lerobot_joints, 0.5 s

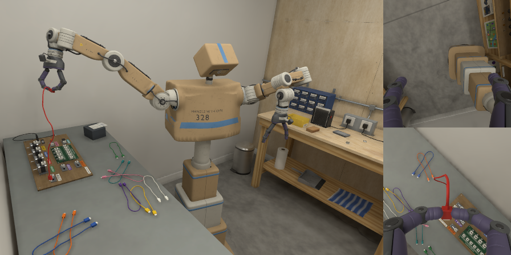R joints 7 137 -85 29 -55 100 161, 17 -770 512, 33 -20 -92, -53 -85 0, 10, tips 0 -14 129, 0 13 130. L joints 130 40 -104 124 -84 31 -99, 313 262 293, 0 0 -100, 0 -100 0, 126, tips 0 75 146, 0 -74 147. Torso joints 633. Base. Camera 1221 -620 814, -85 37 -38, 38 92 6
{"right_j1.pos": 7.5, "right_j2.pos": 137.1, "right_j3.pos": -85.0, "right_j4.pos": 28.9, "right_j5.pos": -55.1, "right_j6.pos": 99.8, "right_j7.pos": 160.9, "right_grip.pos": 8, "right_thumb_x.pos": 0.0, "right_thumb_y.pos": -13.8, "right_thumb_z.pos": 129.2, "right_index_x.pos": 0.0, "right_index_y.pos": 13.1, "right_index_z.pos": 130.2, "left_j1.pos": 129.6, "left_j2.pos": 40.3, "left_j3.pos": -104.2, "left_j4.pos": 123.6, "left_j5.pos": -83.7, "left_j6.pos": 31.4, "left_j7.pos": -98.7, "left_grip.pos": 100, "left_thumb_x.pos": 0.0, "left_thumb_y.pos": 74.6, "left_thumb_z.pos": 146.0, "left_index_x.pos": 0.0, "left_index_y.pos": -74.0, "left_index_z.pos": 146.6, "t1.pos": 632.7, "forward.pos": 0.0, "left.pos": 0.0, "turn_left.pos": 0.0}

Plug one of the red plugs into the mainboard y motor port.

{"right_j1.pos": 8.3, "right_j2.pos": 137.3, "right_j3.pos": -85.9, "right_j4.pos": 28.9, "right_j5.pos": -54.6, "right_j6.pos": 100.1, "right_j7.pos": 160.8, "right_grip.pos": 0, "right_thumb_x.pos": 0.0, "right_thumb_y.pos": 0.7, "right_thumb_z.pos": 119.8, "right_index_x.pos": 0.0, "right_index_y.pos": -11.5, "right_index_z.pos": 112.8, "left_j1.pos": 130.1, "left_j2.pos": 40.8, "left_j3.pos": -103.7, "left_j4.pos": 124.8, "left_j5.pos": -83.6, "left_j6.pos": 31.6, "left_j7.pos": -97.8, "left_grip.pos": 100, "left_thumb_x.pos": 0.0, "left_thumb_y.pos": 74.6, "left_thumb_z.pos": 146.0, "left_index_x.pos": 0.0, "left_index_y.pos": -74.0, "left_index_z.pos": 146.6, "t1.pos": 632.6, "forward.pos": -16.1, "left.pos": 3.3, "turn_left.pos": -2.0}
